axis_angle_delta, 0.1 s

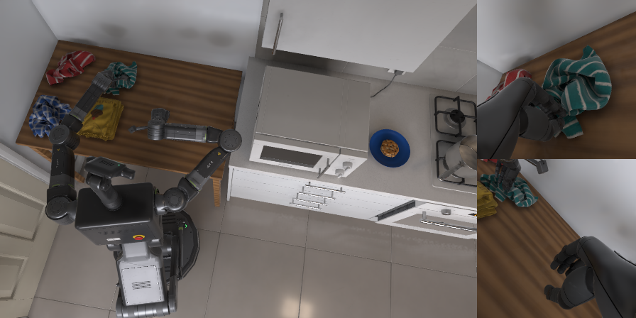R 456 -157 963, 9 0 -100, 100 -1 9, 27, tips 15 26 124, 21 68 125, 4 68 125, -13 68 122, -28 70 109. L 753 89 842, 0 0 -100, -99 -16 0, 0, tips 14 -41 124, 23 -53 127, 4 -52 125, -13 -53 122, -28 -55 109. Base. Camera -274 -377 2441, 33 -8 -94, -11 -99 5

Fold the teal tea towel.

right position: 0.0 0.0 0.0; gripper: 2.7; index: 0.0 0.0 0.0; middle: 0.0 -0.1 0.0; ring: 0.0 0.0 0.0; little: 0.0 0.0 0.0
left position: 0.1 -0.2 -0.5; rotation: -0.07 -1.00 -0.04 0.9; gripper: 3.3; thumb: 0.0 2.0 0.0; index: 0.0 -1.9 0.0; middle: 0.0 -1.9 0.0; ring: 0.0 -2.0 0.0; little: 0.1 -1.7 0.0
base: 0.0 0.0 0.0
